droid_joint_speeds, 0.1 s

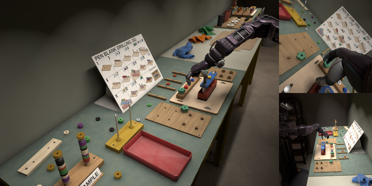R joints 101 15 -101 105 63 -61 69, 485 105 106, 0 1 -100, 85 52 1, 51, tips 13 7 104, 20 70 105, 5 71 106, -8 34 55, -18 32 49. Torso joints 629. Base. Camera -35 866 588, 67 -54 -51, -65 -76 -5

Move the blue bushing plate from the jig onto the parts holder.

[0.38, 0.52, -0.23, 0.35, 0.16, 0.01, 0.21, 0.37, 0.000, 0.000, 0.000, 0.000, 0.000, 0.000, 0.000, 0.000, 0.000, 0.000, 0.000, 0.000, 0.000, 0.000, 0.000, -0.003, 0.000, 0.000, 0.00]
